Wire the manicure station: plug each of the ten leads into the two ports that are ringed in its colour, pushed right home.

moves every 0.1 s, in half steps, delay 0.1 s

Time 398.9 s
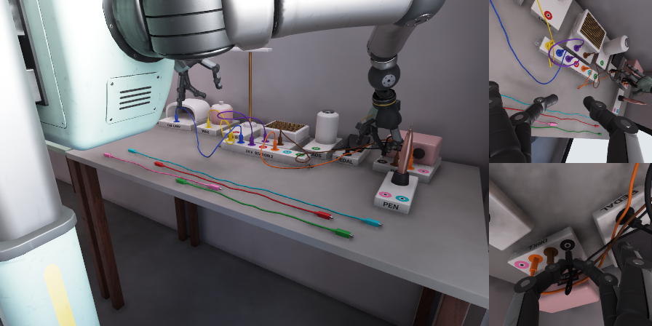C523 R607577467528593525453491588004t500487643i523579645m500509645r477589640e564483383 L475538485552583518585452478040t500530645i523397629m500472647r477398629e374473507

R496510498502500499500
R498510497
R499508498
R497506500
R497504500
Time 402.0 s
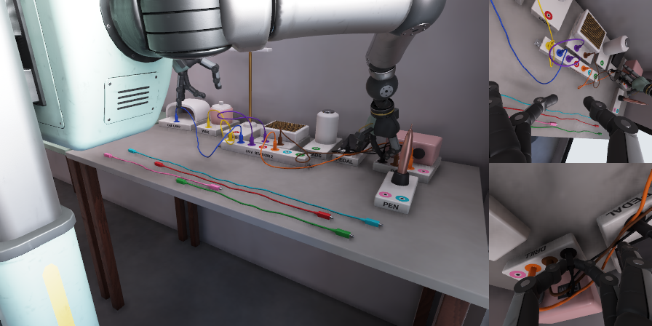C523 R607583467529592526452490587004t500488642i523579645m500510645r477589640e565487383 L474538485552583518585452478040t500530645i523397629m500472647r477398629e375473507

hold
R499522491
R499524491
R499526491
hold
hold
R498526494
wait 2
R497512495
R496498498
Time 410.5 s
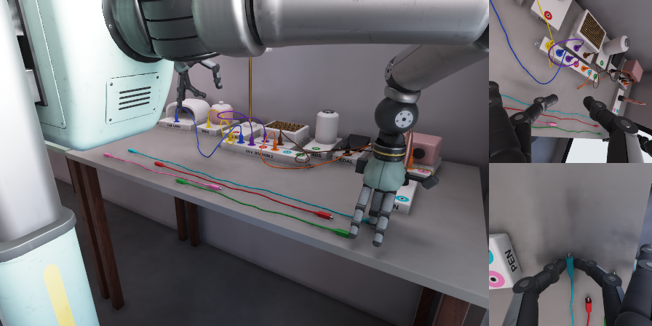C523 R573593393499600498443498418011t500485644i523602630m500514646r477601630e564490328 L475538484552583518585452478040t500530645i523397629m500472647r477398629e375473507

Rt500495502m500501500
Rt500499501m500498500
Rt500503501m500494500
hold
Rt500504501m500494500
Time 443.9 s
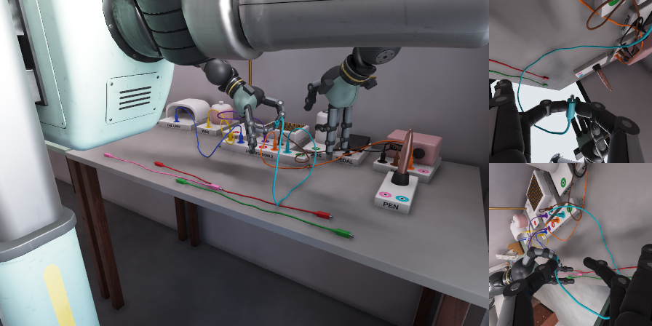C523 R545545435470573561536568436040t500470645i523602629m500528647r477603629e559490315 L525558450569556454573451549009t500515629i523408638m500489631r477409638e406498507

L548498471500502486500
L531500478500502490500
L519500485
L510500493500500497500
hold
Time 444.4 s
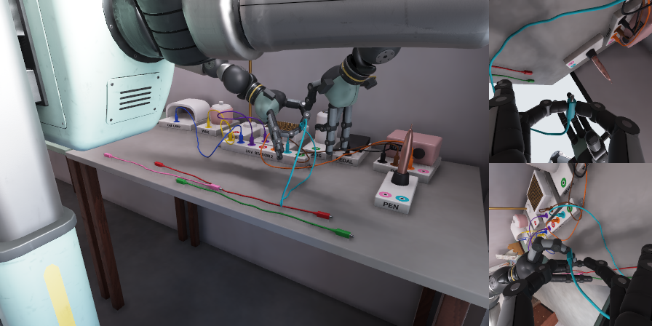C523 R545545435470573561536568436040t500470645i523602629m500528647r477603629e559490315 L538557442573548451568444547009t500515629i523408638m500489631r477409638e416504503

hold
hold
hold
hold
L496498501
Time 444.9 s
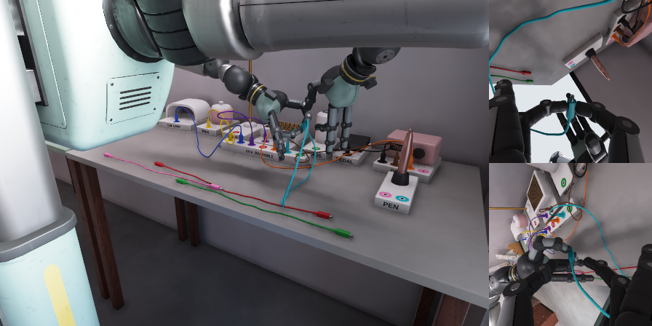C523 R545545435470573561536568436040t500470645i523602629m500528647r477603629e559490315 L539557442573547451568443547009t500515629i523408638m500489631r477409638e417504502

hold
hold
hold
hold
R492506503503494493500t500504500m500496500
R486514508504490488500t500505500m500494500
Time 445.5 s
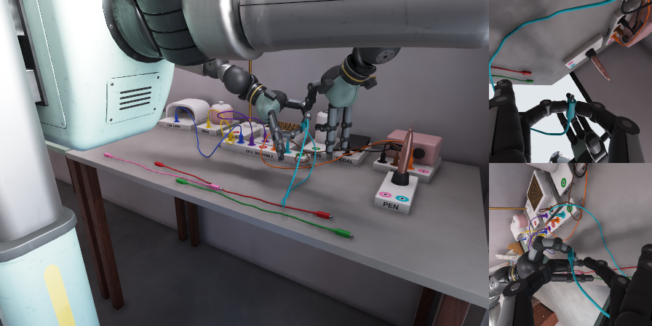C523 R545545435470573561536568436040t500470645i523602629m500528647r477603629e559490315 L539557442573547451568443547009t500515629i523408638m500489631r477409638e416504502

R484516511504488485500t500505500
R484516511504488485500t500505500m500494500
R482518510503492490500t500505500m500494500
R484518509t500505500m500494500
R490512507t500505500m500494500
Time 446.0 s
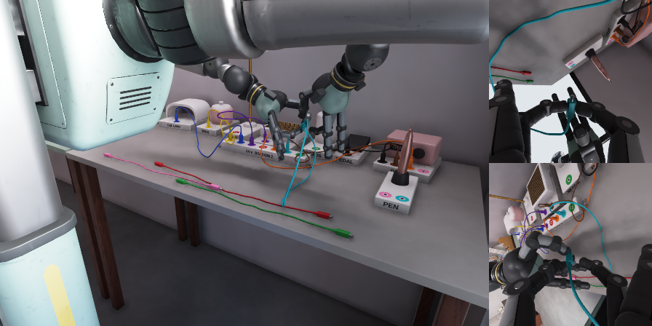C523 R541550438472575561549565442024t500477645i523602629m500519647r477603629e561489319 L539557442573547451568443547009t500515629i523408638m500489631r477409638e416504502

R493504505t500505500m500494500
Rt500505500m500494500
Rt500505500m500494500
R497498500t500505500m500494500
Rt500505500m500494500
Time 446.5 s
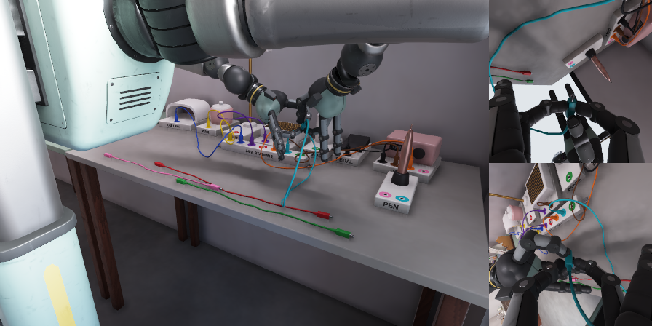C523 R540551439472574561549565442010t500484645i523602629m500511647r477603629e561489320 L539557442573547451568443547009t500515629i523408638m500489631r477409638e416504502

Rt500508497i500499501m500487494r500499501
Rt500523487i500496503m500465476r500497503
Rt500536475i500494505m500450454r500494505
Rt500539471i500494505m500449448r500493506
Rt500538472i500494505m500448448r500494505
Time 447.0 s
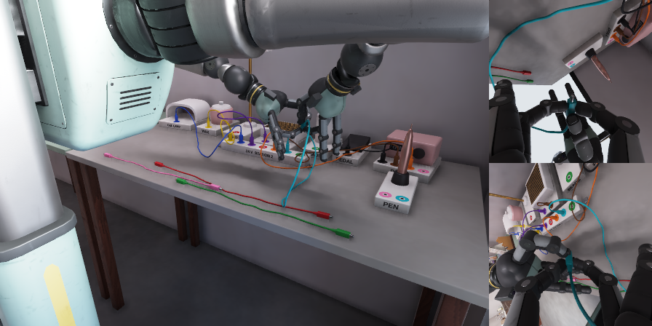C523 R540552439472574561549565442004t500487644i523598633m500509646r477599633e561489320 L539557442573547451568443547009t500515629i523408638m500489631r477409638e416504502

Rt500537473i500494505r500494505
Rt500537474i500493505r500493505
hold
Lt500498499m500504498
Ri500496502r500497502 Lt500499500m500501500
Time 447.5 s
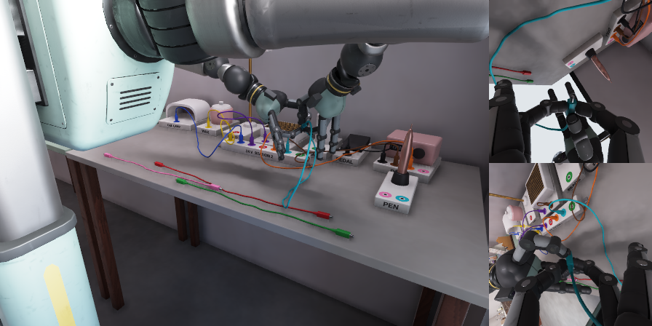C523 R540552439472575561549565442004t500488643i523588640m500509646r477589640e561489320 L539557442573547451568443547009t500515629i523408638m500489631r477409638e416504502

Lt500501500m500499500
Ri500496502r500497502
Ri500495503 Lt500501500m500499500
Lt500502500m500499500
Lt500504500m500496500
Lt500508500i500496497m500492500r500496497
Lt500510500i500494495m500490499r500494495
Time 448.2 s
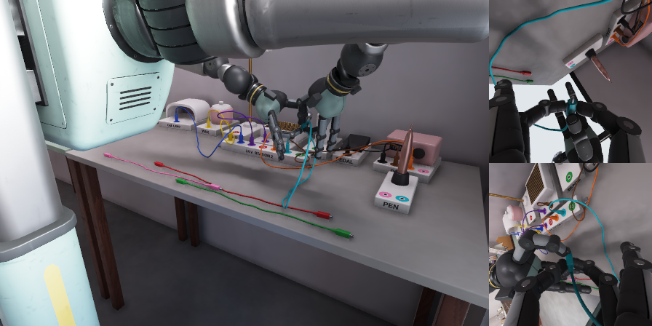C523 R540552439472574561549565442004t500488643i523582644m500509646r477587642e561489320 L539557442573548451568443547014t500518629i523408638m500486631r477409638e416504502

Lt500511500i500491493m500488500r500491493
Lm500491500r500494495
Lt500504500i500493494r500494495
hold
Li500497497
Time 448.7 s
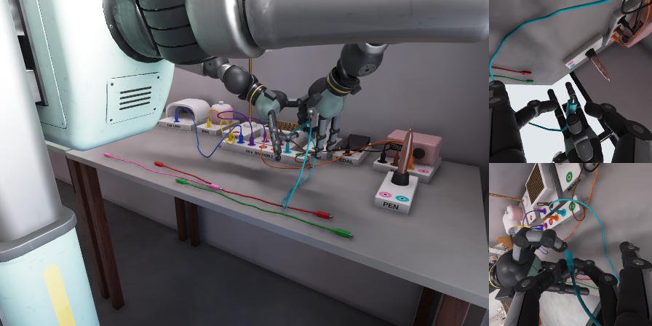C523 R540551439472574561549565442004t500488643i523582644m500509646r477586642e561489320 L539557442573547451568443547040t500529629i523400632m500472631r477398630e416504502

Li500496497
hold
hold
Li500499499
R499496496 L496496501
R509492484 L487492506
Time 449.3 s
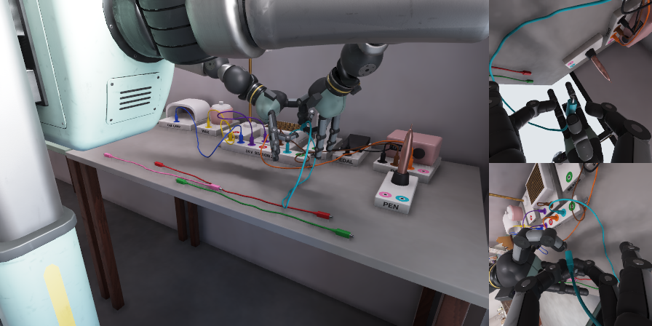C523 R540551439472574561549565442004t500488643i523582644m500509646r477586642e561489320 L539557442573547451568443547040t500530629i523397629m500472631r477398630e416504502

R521484478498502501500 L476484514
R540468487493508505500 L468470525
R557452504488516511500 L466460536
R573438527483526517500 L473450546
R581432546479534522500e526448572 L478444552503500500500e470456513
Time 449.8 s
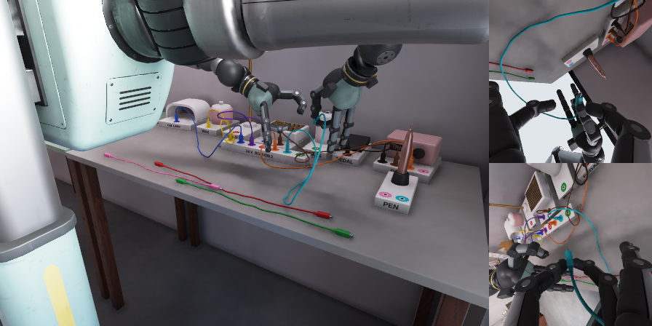C523 R549545436473576559542565437004t500488643i523582644m500509646r477586642e560488318 L533552447574547452568443547040t500530629i523397629m500472631r477398630e409501505

R586426557477538523500e525436588 L461438556507502500500e456444514
R586426557477540523500e519436594 L435442558516504499500
R587432544478540520500e512442590 L411462558526506499500
R588442521478540520500 L398484557532508500500
R579472469479540519500 L395494556534510500500
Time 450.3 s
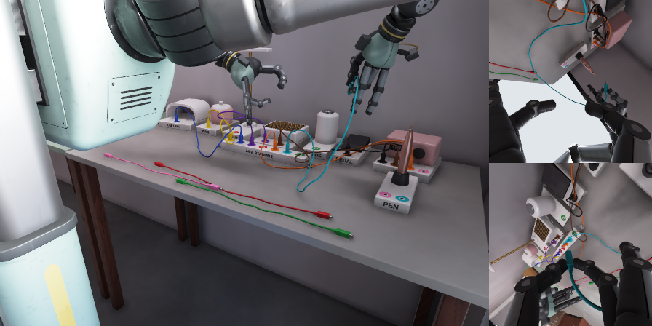C523 R575525450475582552499553415004t500488643i523581644m500509646r477586642e566471344 L517538465572554457568436536040t500530629i523397629m500472631r477398630e388485509

R568504423479540519500 L396498558536510502500
R552528393479542519500 L395498556537512504500
R534542388479542519500 L395498556536512502500
R526560391478542518500 L394498562536512502500e411476477
R521574405478542518500 L393500563535512505500e413478473
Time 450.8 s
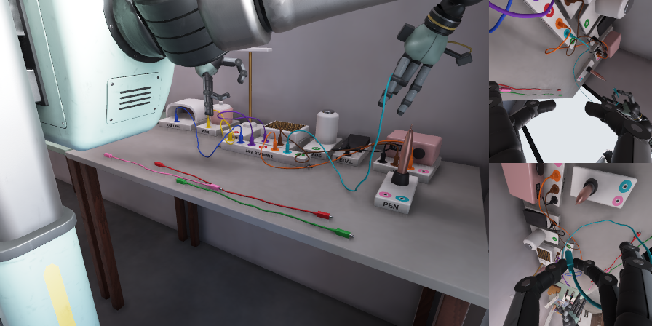C523 R590528430477586546461535415004t500488643i523581644m500509646r477586642e565474336 L492538479569565468571430510040t500530629i523397629m500472631r477398630e367479507

R517590430480542517500 L396500561533514506500e419490471
R513604449479542515500 L396500561533514506500e421496467
R510614469479544515500 L396500561533514506500e423500464
R506614484480542514500 L395498559535514508500
R503598490484536511500 L395500559533514509500
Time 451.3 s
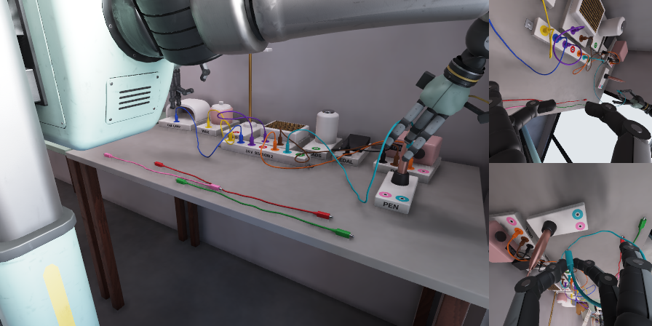C523 R595558412479591536423507437004t500488643i523581644m500509646r477586642e564485328 L460538497562577485573436476040t500530629i523397629m500472631r477398630e339477495

R501576494489530508500 L401498557532514507500
R498558497491522504500 L412498549527512508500
R499540498494514502500e505500514 L429500538523510508500
R500524500 L447500530516508506500
R500512500 L463500521510504503500
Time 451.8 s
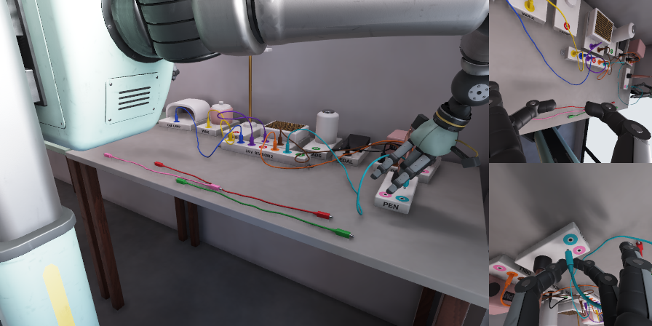C523 R596575411481593532411497454004t500488643i523581644m500509646r477586642e565487331 L439538509557582497572448454040t500530629i523397629m500472631r477398630e327481488

R497504500500500500500 L478498513504502502500
L487498506
L494498502
R499498498
hold
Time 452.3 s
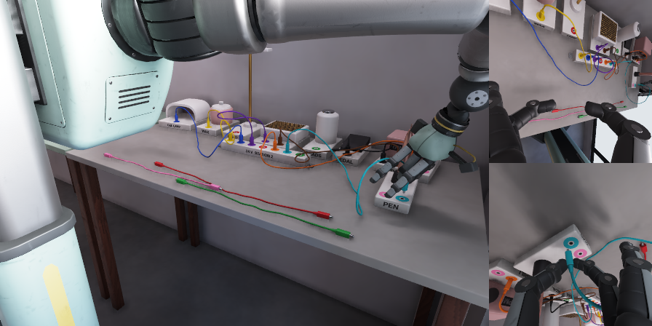C523 R596577411481593532411497455004t500488643i523581644m500509646r477586642e565487331 L433538513555583499572452450040t500530629i523397629m500472631r477398630e324483485

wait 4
L500500497
hold
hold
hold
Lt500502503m500498503
L497498500t500512511m500487511
Lt500527517m500470516
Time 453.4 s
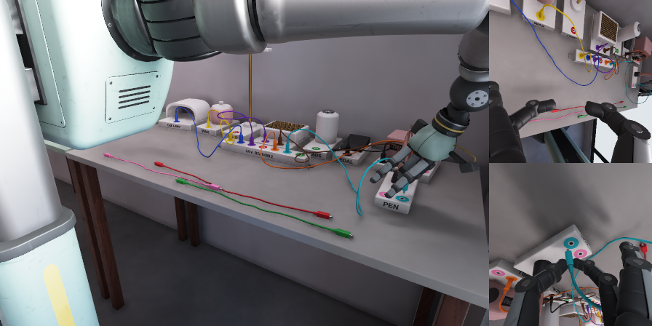C523 R596577411481593532411497455004t500488643i523581644m500509646r477586642e565487331 L433538513555583499572452450047t500532633i523397629m500468635r477398630e325483485

Lt500539513m500463512
Lt500531507m500469505
Lt500523500m500482500
Lt500511498
hold
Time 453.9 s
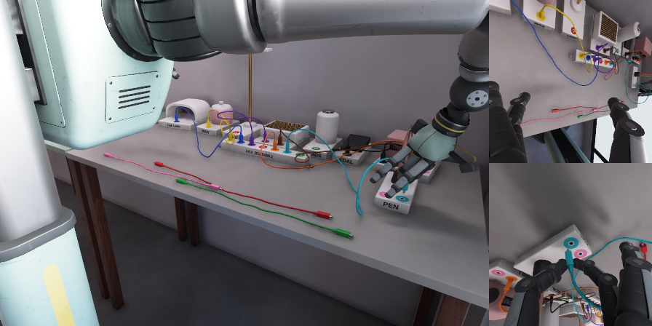C523 R596577411481593532411497455004t500488643i523581644m500509646r477586642e565487331 L433538513555583499572452450126t500574646i523397629m500426647r477398630e325483485

hold
R498500497498498504500 Lt500497500m500504500
R498502494495496511500 Lt500494500m500507500
R498506494494494512500 Lt500491500m500510500
R498506494492494510500 Lt500490499m500510499
R499506496496496508500 Lt500491499m500511499
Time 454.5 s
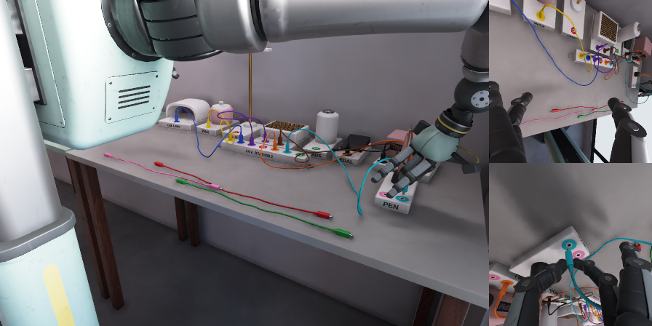C523 R596578410474592529412490453004t500488643i523581644m500509646r477586642e566486336 L433538513555583500572452450118t500569646i523397629m500433647r477398630e325483485

R498506497498498504500 Lt500492500m500510500
R498508497 Lt500493500m500510500
R499510498 Lt500494500m500511500
R499512498 Lt500493500m500512500
R499514498 Lt500493500m500512500
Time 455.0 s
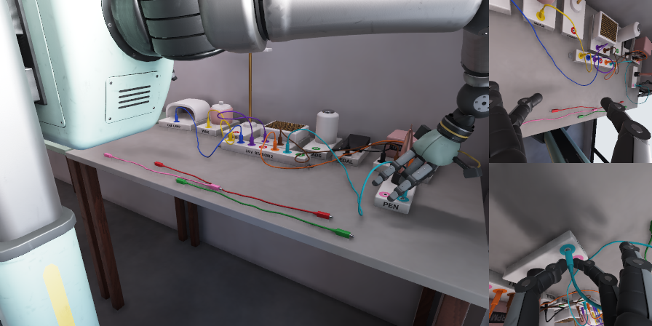C523 R596581410470592526414486451004t500488643i523581644m500509646r477586642e567487340 L433538513555583500572452450090t500557645i523397629m500449647r477398630e325483485

R499520496 Lt500492500m500512500
R499526496 Lt500491500m500512500
R500528493 Lt500491500m500512500
R500528493 Lt500491499m500505500
Lt500491500m500505500
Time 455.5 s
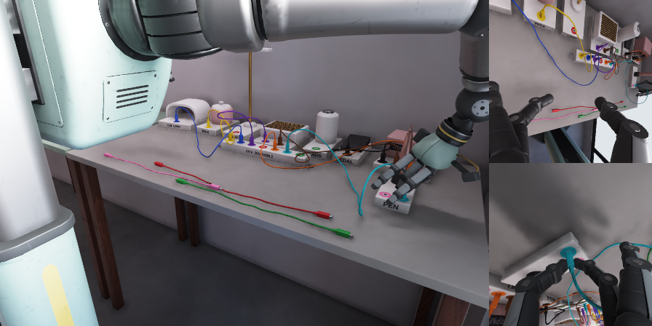C523 R596583410471592527414487451004t500489642i523581644m500510646r477586642e568488341 L433538513556583500572452450060t500546645i523397629m500469647r477398630e325483486

Lt500491500
Lt500490500
Lt500493500m500501500
Lt500497499i500502502m500506499r500501500
Lt500499500i500500499m500501500r500500499
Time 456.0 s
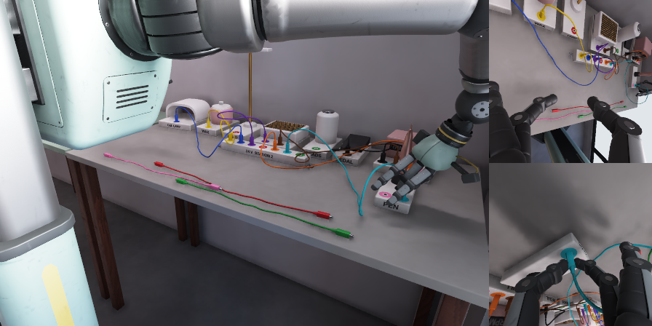C523 R596583410471592527414487451004t500490642i523581644m500511646r477586642e568488341 L433538513556583499572452450045t500534645i523397629m500472647r477398630e325483486

L503498498t500496500i500500499r500499499
L507496495t500497500i500500499m500502500r500499499
Lt500494499i500502502m500507498r500503503
Lt500498500i500499500m500498500r500500501
Li500500501
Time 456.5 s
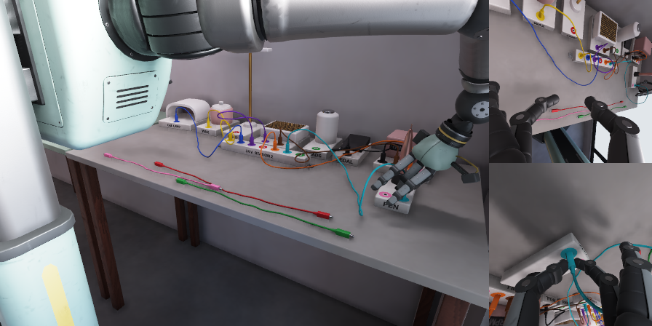C523 R596583410470592527414487451004t500490642i523581644m500511646r477586642e568488341 L433538513556583499572452450036t500530645i523399630m500477646r477399630e325483486

Li500499499m500495501
R500516493
R499506496 Lr500498498
R498498497 Li500496497r500498498
R498496497 L502498499i500496496
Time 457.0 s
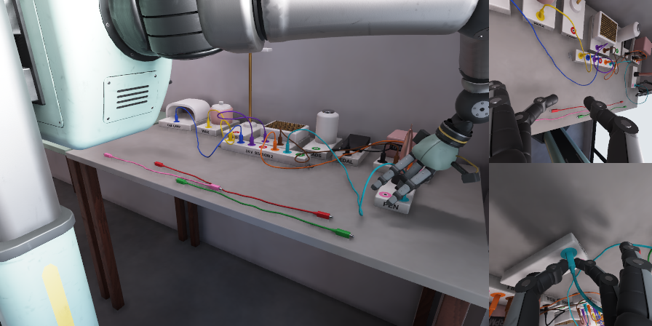C523 R596583410470592526414486451004t500489642i523581644m500511647r477586642e568488341 L433538513556583499572452450040t500530645i523401632m500473646r477399631e325483486

hold
R499496498 Li500499499
Lr500497497
hold
hold
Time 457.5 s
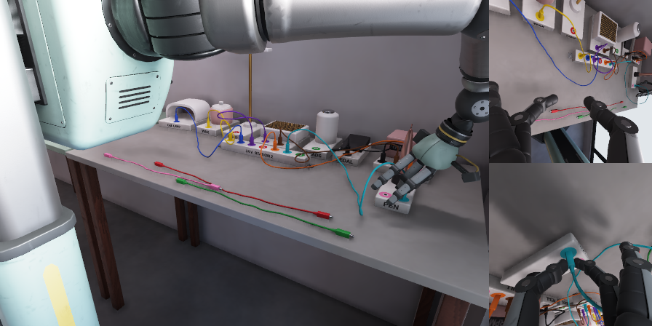C523 R596583410470592526414486451004t500489642i523581644m500511647r477586642e567488341 L434538513555583500572452450040t500530645i523397629m500473646r477399631e325483486

hold
hold
L494500499
L493502500
hold
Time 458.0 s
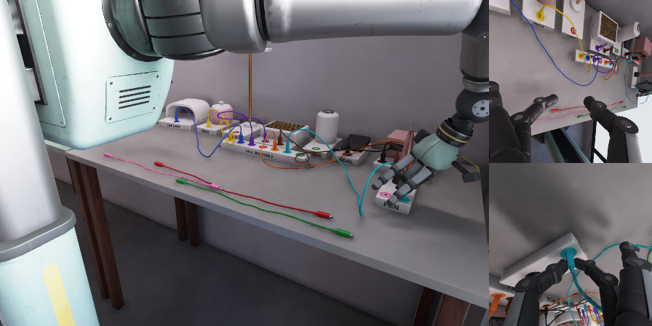C523 R596583410470592526414486451004t500489642i523581644m500511647r477586642e567488341 L434538513555583499572452450040t500530645i523397629m500473646r477399631e325483485

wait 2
Rt500534477i500501499m500447451r500501499
Rt500520488i500507495m500462472r500506496
Rt500497499i500512492m500494494r500512491
Rt500482503i500513491m500516500r500513490
Rt500481503i500513491m500519500r500511491
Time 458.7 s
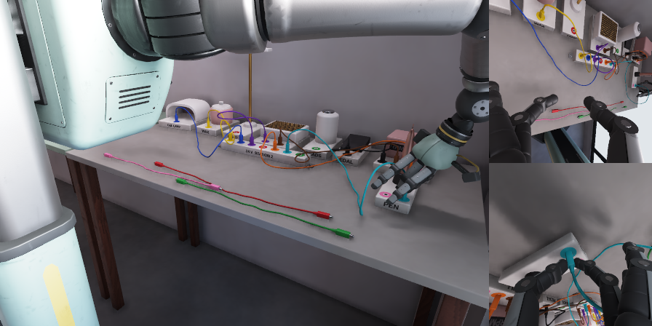C523 R596583410470592526414486451006t500488642i523587640m500511646r477591638e567488341 L433538513555583500572452450040t500530645i523397629m500473646r477399631e325483485

Rt500481503i500509493m500521501
Rt500491501i500507495m500509501
Rt500498500i500505496m500502500
Rm500498500
hold
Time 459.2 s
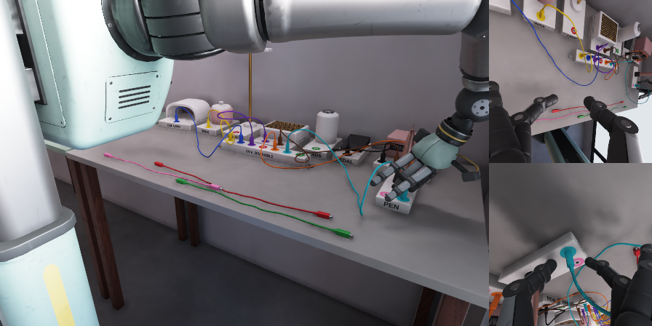C523 R596583410471592526414486451042t500469645i523602629m500529647r477602630e567487341 L433538513555583499572452450040t500530645i523397629m500473646r477399631e325483485

R498496497
R499490496
R505480494
R513466491
R521452488
R528438488
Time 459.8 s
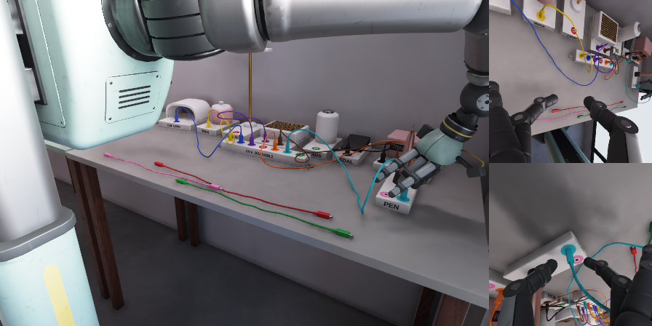C523 R597579409471592526414486451041t500470645i523603629m500529647r477602630e567486340 L433538513555583499572452450040t500530645i523397629m500473646r477399631e325483485

R530426487
R524416486
R517410486
R506412488e495458511
R499422491e491448504
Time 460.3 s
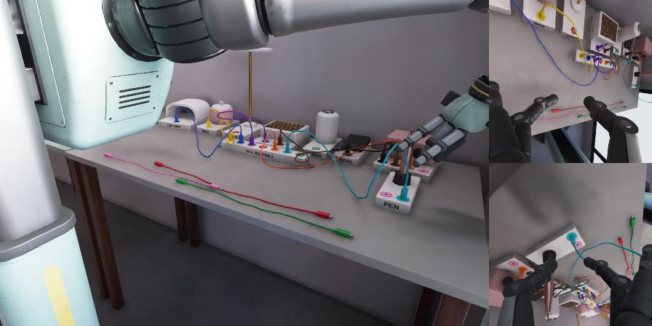C523 R605556405471592527414486451041t500470645i523603629m500529647r477602630e567477342 L433538513555583499572452450040t500530645i523397629m500473646r477399631e325483485

R493442493e491456501
R491462494e493470500
R494484495
hold
L499498498
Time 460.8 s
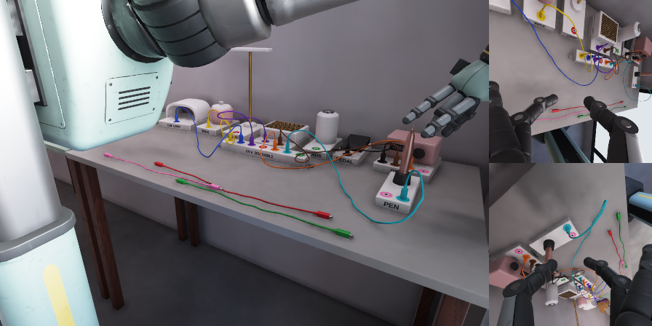C523 R604545403471592526414486451041t500470645i523603629m500529647r477602630e565470341 L433538513555583499572452450040t500530645i523397629m500473646r477399631e325483485

R497498500
hold
hold
R497482500507502495500t500502500m500498500
R494464499516504491500t500505500m500495500
R485446496533504494500t500505500
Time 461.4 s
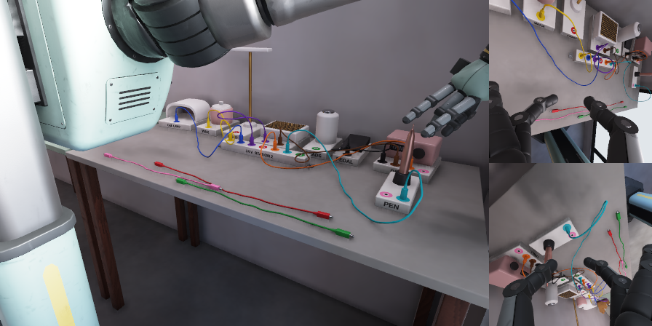C523 R604543404473592529413490452039t500471645i523603629m500528647r477602630e564472335 L433538513555583499572452450040t500530645i523397629m500473646r477399631e325483485

R470444492544498501500t500505500m500495500
R438480492536488509500t500509497i500498502m500487496r500498501
R412526496516480516500t500501500i500500501m500499500r500501500
R401556501490474507500t500505499i500499501m500493498r500500501e494514485
R402566503470470489500t500498501i500500499m500504502r500502499e503492508
